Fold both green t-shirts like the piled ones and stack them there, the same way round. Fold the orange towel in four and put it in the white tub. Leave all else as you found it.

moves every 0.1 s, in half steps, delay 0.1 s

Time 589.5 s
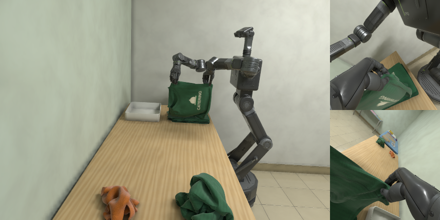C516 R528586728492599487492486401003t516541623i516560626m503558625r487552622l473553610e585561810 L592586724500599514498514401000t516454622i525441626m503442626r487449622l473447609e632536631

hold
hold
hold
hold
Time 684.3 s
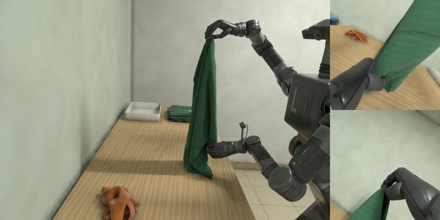C516 R553500549427567484435426486000t509553619i520554625m502560627r488551622l472552609e644507626 L566635547459543581589499545000t516450620i522440626m504443624r488447622l473445609e613619442

Le578544519
Le581540524
Le580534530
Le580528532
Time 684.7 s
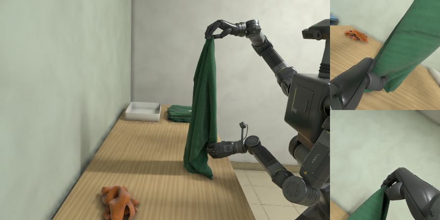C516 R553500550427567484435426486000t509553619i520554625m502560627r488551622l472552609e644507626 L566635547459543581589500545000t516450620i522440626m504443624r488447622l473445609e630628445

R500498500 L499494478506502506500e558518499
R501498504 L496490456512508513500e529506453
R502498507 L493488440516510516500
R502498505 L494484439517512517500
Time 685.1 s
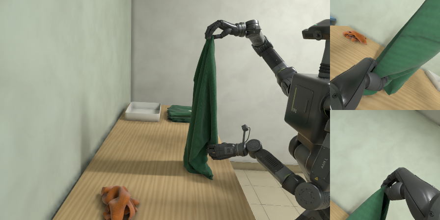C516 R553500551427567484435426486000t509553619i520554625m502560627r488551622l472552609e644507626 L566634541460536584591503542000t516450620i522440626m504443624r488447622l473445609e641632444

R502498507 L495486441518512515500
R503498510 L495486443518514515500
R502498511 L493482440517516519500
R502500511 L492478438515520522500
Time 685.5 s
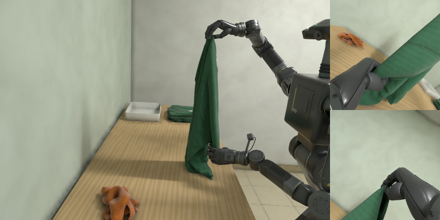C516 R554500553427567484435425486000t509553619i520554625m502560627r488551622l472552609e646509628 L565630529465521591594508534000t516450620i522441626m504443624r488447622l473445609e644630429

R504500512 L490474437515522524500
R504500512 L490474437515522524500
R504498514 L493474436508524524500m501508497e579522553
R503498516 L494474439505524523500t504476486e542512536
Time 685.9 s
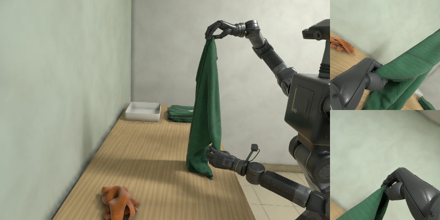C516 R554500556427567484435426486000t509553619i520554625m502560627r488551622l472552609e647511629 L563624517478506597595522520000t516450620i522441626m504443624r488447622l473445609e655631426

R504498514 L491466440504522525500
R500500511 L491464440504522525500t504475485i498524489r500501500
R500500511 L491460442500524525500m501508496l500501500
R502500513 L490456444494522523500
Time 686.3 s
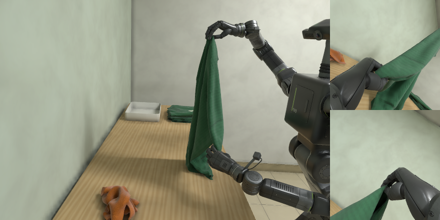C516 R555500559427567484435425486000t509553619i520554625m502560627r488551622l472552609e649513631 L562618504493502600592538505000t516450620i521441626m504443624r488448622l473445609e659632429

R504498514e501516509 L489454445491520525500
R504498514e499518510 L493456449490520522500
R504498514e499516508 L493454449486518523500
R504498514e504512506 L492450451484516522500
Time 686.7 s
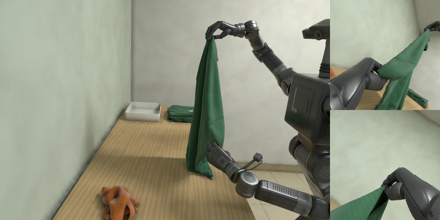C516 R556500563427567484435425486000t509553619i520554625m502560627r488551622l472552609e649516633 L561609493507510599584553489000t515450620i521440626m504443624r488448622l473446609e651629421

R504498514 L494448451482514521500
R504498514 L494446451480512521500
R504498514 L495444454478510520500
R504500514 L496442456474506519500
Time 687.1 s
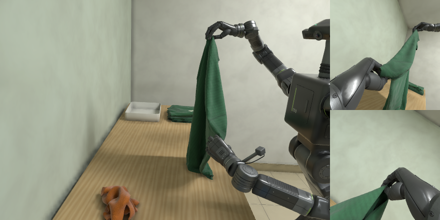C516 R556500566427567484435425486000t509553619i520554625m502560627r488551622l472552609e650519635 L560599483514525596573562473000t515450620i521440626m504443624r488448622l473446609e642622411

R504500514 L496440458474502519500e472446441
R505498515 L496438458474502519500
R505498515 L497438461473498518500i499525489
R505498517 L498438463471492515500
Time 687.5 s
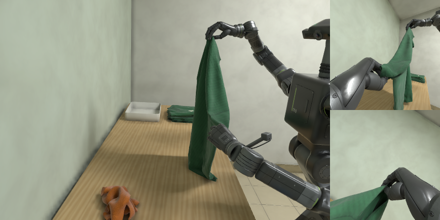C516 R557500569427567484435426486000t509553619i520554625m502560627r488551622l472552609e652521636 L558587474511545589564565459000t515450620i521440626m504443624r488448622l473446609e636611399

R503498516 L500436464471490515500
R504498514 L500436464471490515500
R504498514 L500440470474488514500
R504498512 L502448477480486510500
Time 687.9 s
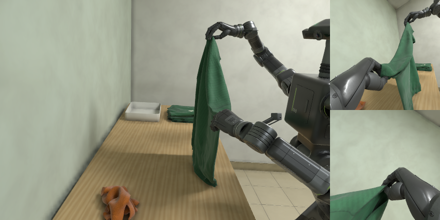C516 R558501572427567484435426486000t509553619i520553625m502560627r488551622l472552609e653523637 L558575466499563578560562450000t515450620i521440626m504443624r488448622l473446609e633598388

R504498512 L500452481482484509500
R503498510 L500452481482484509500
R503498510 L500452481482484509500
R503498510 L500454481482484509500
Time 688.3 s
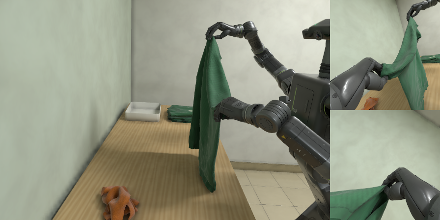C516 R558501575427567484435426486000t509553619i520553625m502560627r488551622l472552609e654525638 L557565462486573567562559449000t515450620i521440626m504443624r488448622l473446609e633586381

R502498511 L502452484484482509500
R502498511 L501450485486480510500
R502500511 L501450485487478508500
R503500510 L500450487487476508500
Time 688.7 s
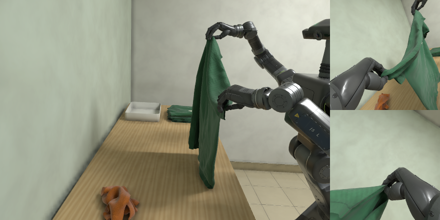C516 R558501577427567484435426486000t509553619i520553625m502560627r488551622l472552609e655526639 L557555458473579556565558451000t515450620i521440626m504443624r488448622l473446609e634576377

R503498510 L502452488487476508500
R503498510 L500450487487476508500
R502498511 L500450489488474509500
R502498511 L501448492490472509500
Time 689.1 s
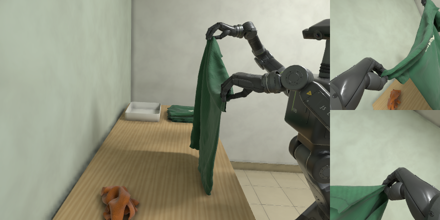C516 R559501579427567484435426486000t509553619i520553625m502560627r488551622l472552609e656528639 L556545454460581542570557457000t515450620i521440626m504443624r488448622l473446609e633568375

R502500511 L501448492492472510500
R503500510 L501446492492472510500
R503498510 L500448494493470508500
R503498510 L500450494493472508500
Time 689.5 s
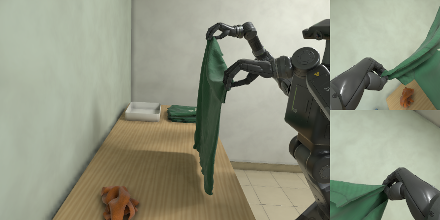C516 R560501581427567484435426486000t509553619i520553625m502560627r488551622l472552609e657529640 L556535452447580527574560469000t516450620i521440626m504443624r488448622l473446609e626564377

R502498507 L499464496495480507500
hold
hold
R501498498
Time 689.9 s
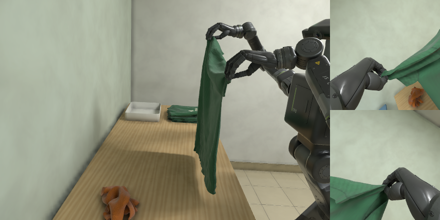C516 R560501583427567484435426486000t509553619i520554625m502560627r488551622l472552609e658530640 L555529451441579519575562476000t516450620i521440626m504443624r488448622l473446609e618560381

hold
hold
hold
hold
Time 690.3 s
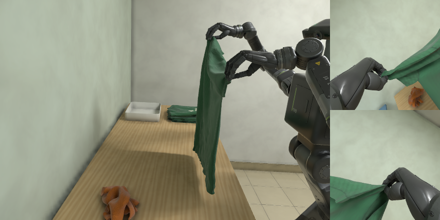C516 R560501583427567484435426486000t509553619i520554625m502560627r488551622l472552609e658530640 L555529451441579519575562476000t516450620i521440626m504443624r488448622l473446609e619560381

hold
B499499500
B495494500
B489486500
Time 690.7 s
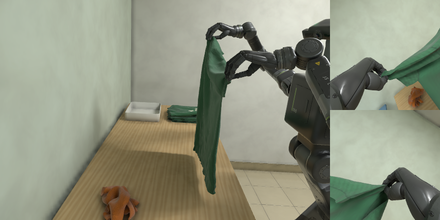C516 R560501583427567484435426486000t509553619i520554625m502560627r488551622l472552609e658530640 L555529451441579519575562476000t516450620i521440626m504443624r488448622l473446609e619560381

B481477501
B474469501
B468463501
B464458500
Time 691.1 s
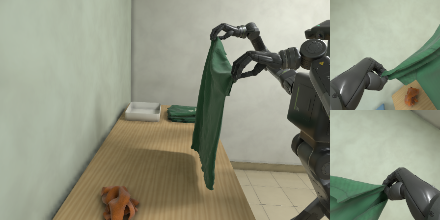C516 R569501593427567484435426485000t509553619i520553625m502560627r488551622l472552609e666531649 L565529461441579519575562476000t516450620i521440626m504443624r488448622l473446609e627560390

B461453501
B459450501
L500498500 B459451501
B459452501
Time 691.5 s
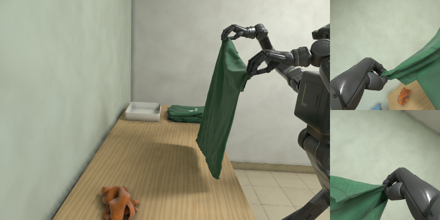C516 R588501613427567484435426485000t509553619i520553625m502560627r488551622l472552609e683530668 L584529481441579519575562476000t516450620i521440626m504443624r488448622l473446609e646560409

B460453501
B463456501
B469462501
B474469501
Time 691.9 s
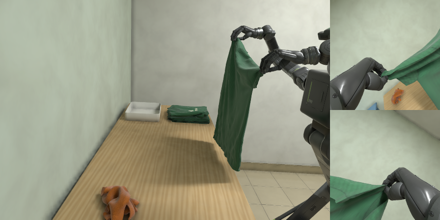C516 R607501632427567484435425485000t509553619i520553625m502560627r488551622l472552609e702530688 L604528501441579518575562476000t516450620i521440626m504443624r488448622l473446609e664560428

B480476500
B487485500
B494493500
hold
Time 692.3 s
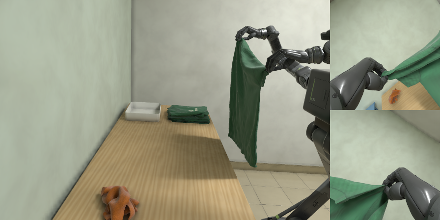C516 R615501641427567483435425485000t509553619i520553625m502560627r488551622l472552609e711530698 L612528509441579518575562476000t516450620i521440626m504443624r488448622l473446609e675560438

hold
hold
hold
hold
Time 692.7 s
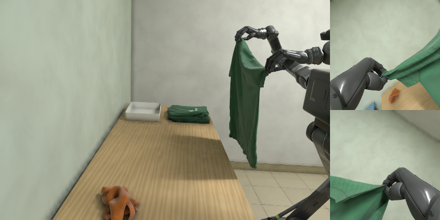C516 R613501639427567484435426485000t509553619i520553625m502560627r488551622l472552609e711530698 L610529508441579519575562477000t516450620i521440626m504443624r488448622l473446609e675560439

hold
hold
hold
hold
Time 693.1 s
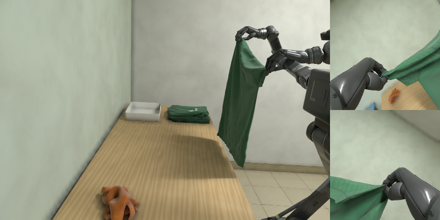C516 R614501640427567484435425485000t509553619i520553625m502560627r488551622l472552609e712530699 L611529509441579518575562476000t516450620i521440626m504443624r488448622l473446609e675560439

hold
R500534500502502494500 L498534499499498496500
R501570503502504488500 L499570497497496490500
R501588503501504485500 L499588497496496488500
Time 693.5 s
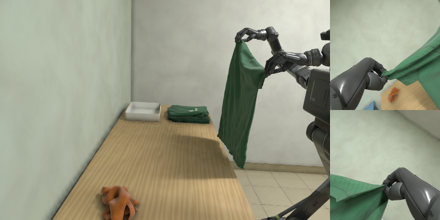C516 R614503640428568484434426485000t509553619i520553625m502560627r488551622l472552609e712531699 L611531509442579518576561477000t516450620i521440626m504443624r488448622l473446609e676561438

R501586503503504486500 L497586497496496486500
R499586502503504486500 L497586497496498486500
R499586502503504484500 L497586497498498489500
R500586500503504484500 L497586497498496489500
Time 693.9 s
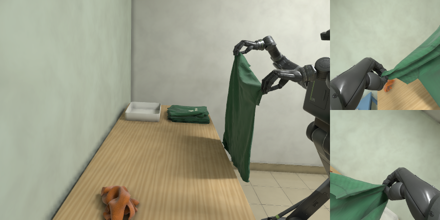C516 R614525641436576488425435486000t509553619i520553625m502560627r488551622l472552609e714538701 L610552508450586514582552477000t516450620i521440626m504443624r488448622l473446609e683565435

R500584500503506486500 L495586496496496488500
R499586502503506486500 L495586496496496488500
R499584502503504486500 L495584496498496487500
R499586502502504484500 L497586497496496486500
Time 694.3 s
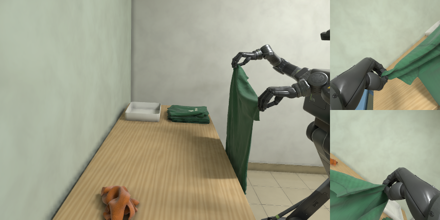C516 R615543642444582492419443488000t509553619i520554625m502560627r488551622l472552609e715542701 L610571507457590511587544478000t516449620i521440626m504443624r488448622l473446609e688569434

R499586502502504484500e506506502 L497586497496496488500
R497588501503504486500 L496590499498496489500
R496588501503504486500 L496592499499496491500
R494592500501506485500 L496592501499494491500
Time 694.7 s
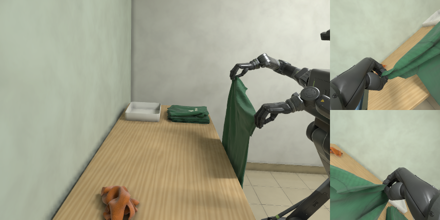C516 R615562642453588494413452490000t509553619i520554625m502560627r488551622l472552609e715544702 L609590507465593508591536480000t516449620i521440626m504443624r488448622l473446609e691573434

R492592499501506485500 L496592501497494490500
R492592499501504485500 L496592501497496490500e504530508
R492592499501504485500 L496592499499496491500
R494590500503506486500 L496592499499494491500
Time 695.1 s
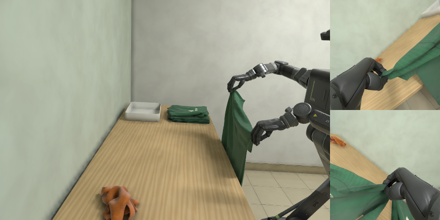C516 R613582642462593496408462493000t509553619i520554625m502560627r488551622l472552609e712545701 L609610507471596505594529483000t516450620i521440626m504443624r488448622l473446609e692580436

R494592498503506486500 L497594501499494491500
R494592500501504485500 L497592501497496490500
R489590500501504485500 L496588501497496490500
R474574502 L492568499
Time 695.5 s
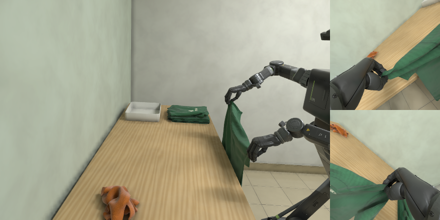C516 R612602642472596498404472495000t509553618i520554625m502560627r488551622l472552609e704546700 L608630507478597503596522486000t516449620i521440626m504443624r488448622l473446609e692588439

R457558502 L487546500
R446550502 L485534499
R445546500 L485532501
R447546500 L485534501
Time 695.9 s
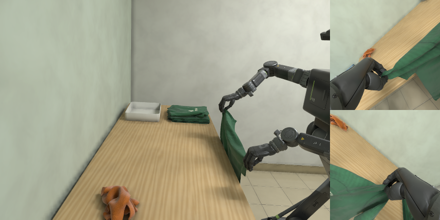C516 R603616643475597499403475496000t509553618i520554625m502560627r488551622l472552609e693547697 L605641507479598503597521487000t516449620i521440626m504443624r488448622l473446609e692594443

R446550502e445512474 L485532501
R441558505 L479528499
R437564503501500504500 L473520499501500503500
R435568503500500506500 L470516500501500504500
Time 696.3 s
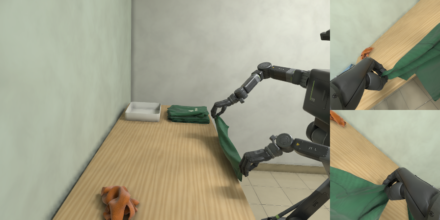C516 R591628643474597499403474496000t509553618i520554625m502560627r488551622l472552609e682550692 L601647507479598503597521487000t516449620i521440626m504443624r488448622l473446609e691598446

R437568503500502506500 L470516502501500504500e485510514
R437568505500502506500 L470516502
R441562505500500506500 L474516502501500503500
R463538502 L485510501
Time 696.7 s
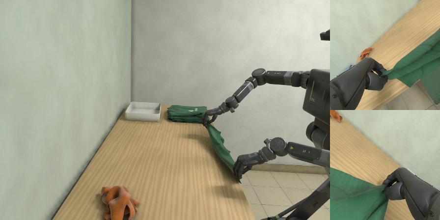C516 R577643644471596498404471496000t509553618i520554625m502560627r488551622l472552609e671561684 L594651508477597503596523486000t516449620i521440626m504443624r488448622l473446609e688601449

R487512502
L503496499499498502500
hold
hold
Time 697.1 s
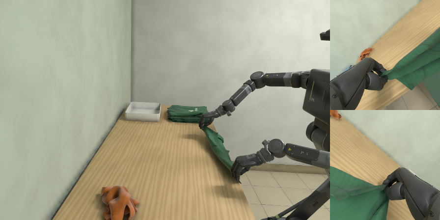C516 R573646644470595498405470496000t509553618i520554625m502560627r488551622l472552609e668566681 L593652508476597503596524487000t516449620i521440626m504443624r488448622l473446609e687602450

hold
hold
hold
B502500500
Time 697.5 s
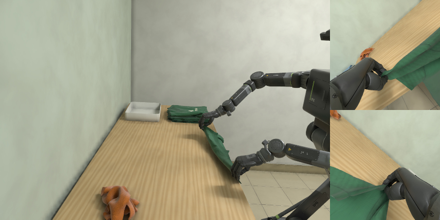C516 R573646644470595498405469496000t509553618i520554625m502560627r488551622l472552609e668566681 L593652508476597503596524487000t516449620i521440626m504443624r488448622l473446609e687602450

B509500500
B520500500
B530500500
B540500500
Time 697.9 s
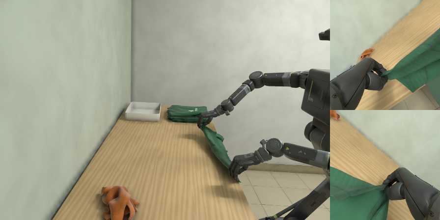C516 R569645644469595498405469496000t509553618i520554625m502560627r488551622l472552609e664566681 L588652508475597503596525487000t516450620i521440626m504443624r488448622l473446609e683602451

B548499501
B553499501
B555500501
B556500500
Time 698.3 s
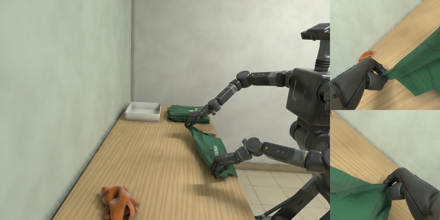C516 R546646645470595498405470496000t509553618i520554625m502560628r488551622l472552609e644566682 L566652509476597503596524487000t516449620i521440626m504443624r488448622l473446609e663602452

B555500500
B553500500
B547500501
B540499501
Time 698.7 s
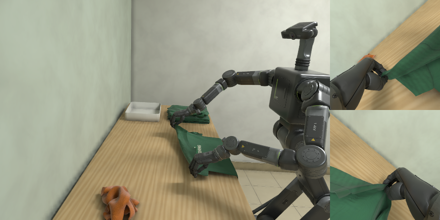C516 R522646646470595498405470496000t509553618i520554625m502560628r488551622l472552609e620566683 L542653510476597503596524487000t516449620i521440626m504443624r488448622l473446609e639602453

B531499500
B521500500
B509500500
hold
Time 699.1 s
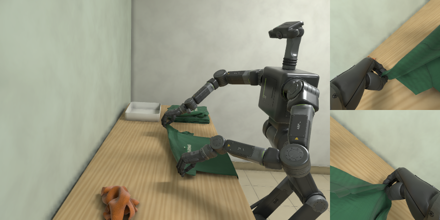C516 R509646647470595498405470496000t509553618i520554625m502560628r488551622l472552609e606566685 L530653511476597503596524488000t516449620i521440626m504443624r488448622l473446609e625602454

hold
hold
hold
hold
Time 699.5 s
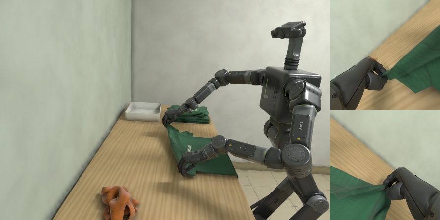C516 R511646647469595498405469496000t509553618i520554625m502560628r488551622l472552609e605566685 L531652511476597503596524488000t516449620i521440626m504443624r488448622l473446609e625602454

hold
hold
hold
hold
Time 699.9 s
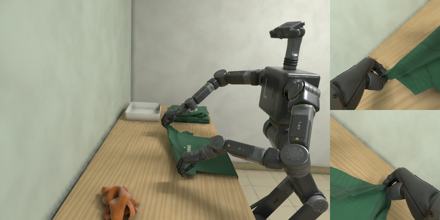C516 R510646647470595498405470496000t509553618i520554625m502560628r488551622l472552609e605566684 L530652511476597503596524488000t516449620i521440626m504443624r488448622l473446609e624602454

hold
hold
hold
hold
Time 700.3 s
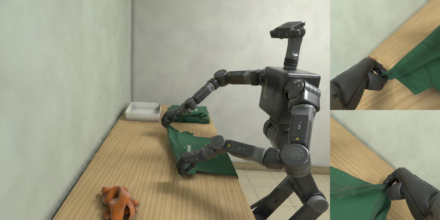C516 R510646647469595498405469496000t509553618i520554625m502560628r488551622l472552609e605566684 L530652511476597503596524488000t516449620i521440626m504443624r488448622l473446609e624602454

hold
hold
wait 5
R483508500501500504500 L482502502
R463518502499502508500 L461508501501500503500
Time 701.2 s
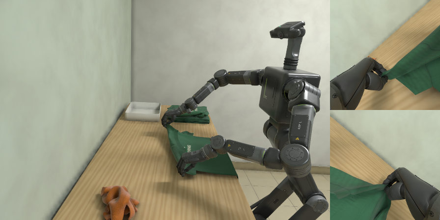C516 R510646647469595498405469496000t509553618i520554625m502560628r488551622l472552609e605566684 L530652511476597503596524488000t516449620i521440626m504443624r488448622l473446609e624602454

R453526501499502508500 L450512504501500504500
R453524502500502511500 L451512502
R455522501500502511500 L453512502501498504500
R459522503500504511500 L455510501
